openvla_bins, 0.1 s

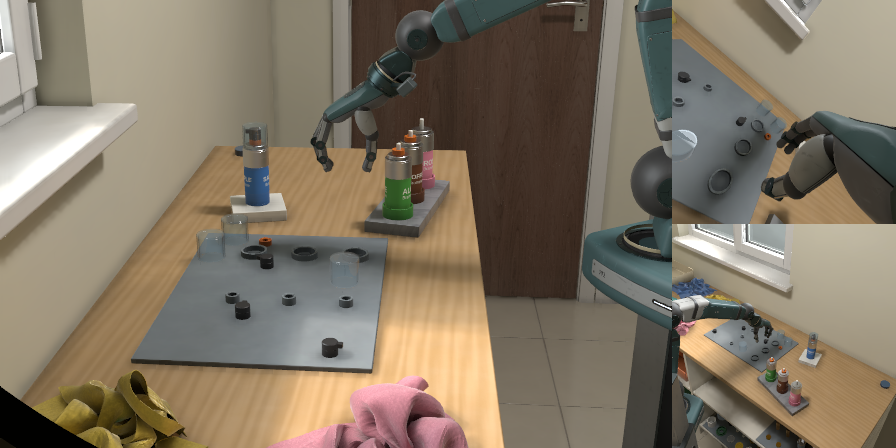R 18 -100 1531, 1 93 36, -98 -6 19, 48, tips 15 15 125, 24 77 126, 6 79 125. Base. Camera 1411, -1 -94 -35

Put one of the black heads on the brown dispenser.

121 137 113 128 119 125 116 128 128 128 128 127 128 128 127 128 128 128 128
